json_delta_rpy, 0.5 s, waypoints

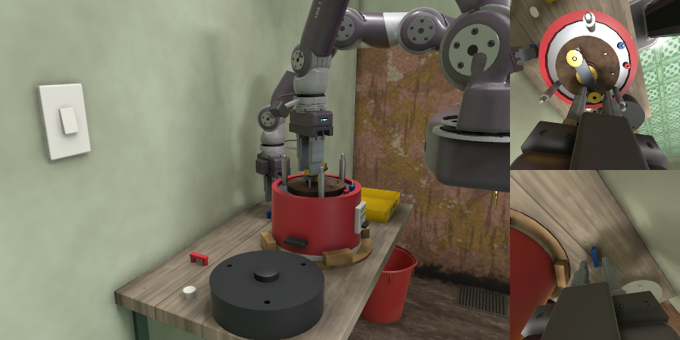R 545 -93 53, -1 0 -100, 87 -50 -1, 27. L 381 44 191, 0 0 -100, -83 55 0, 32. Base. Camera 59 804 402, 50 -83 -25, -86 -51 -3

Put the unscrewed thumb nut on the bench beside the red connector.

{"right": {"position": {"x": 0.0, "y": -0.1, "z": 0.0}, "rotation": {"roll": 0.1, "pitch": 0.0, "yaw": -0.1}}, "left": {"position": {"x": 0.0, "y": -0.2, "z": 0.2}, "rotation": {"roll": 0.0, "pitch": 0.2, "yaw": -2.6}, "grip": 0.00}, "base": {"forward": -0.1, "left": 0.1, "turn_left": 0.0}}
